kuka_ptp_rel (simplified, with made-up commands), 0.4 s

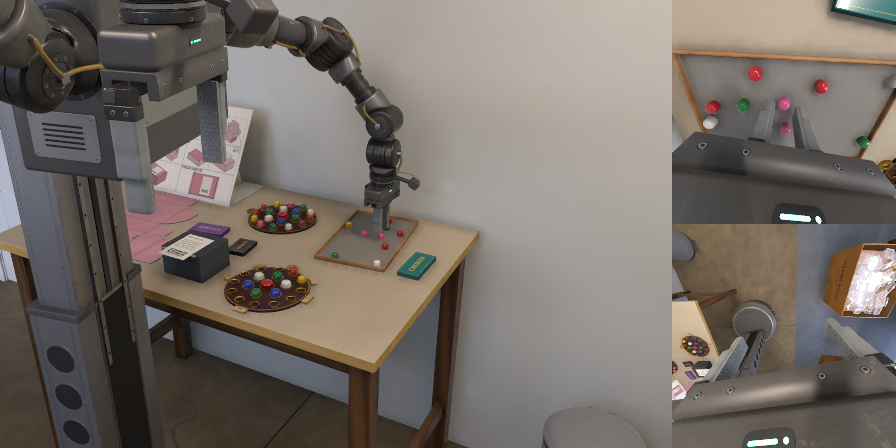R joints -13 137 16 107 -71 43 127, 413 -479 591, 0 0 -100, 0 -100 0, 110. L joints 51 69 -103 75 -39 -1 -99, 339 613 44, 0 0 -100, -27 -96 0, 26. Torso joints 913. Base. Camera 687 -928 779, -27 87 -42, 96 30 0

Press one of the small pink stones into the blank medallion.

R: PTP_REL {A1 0.08, A2 -0.05, A3 -0.04, A4 0.05, A5 -0.02, A6 -0.02, A7 -0.03}
L: PTP_REL {A1 -2.01, A2 -2.14, A3 -0.23, A4 -3.22, A5 2.09, A6 0.98, A7 -0.30}
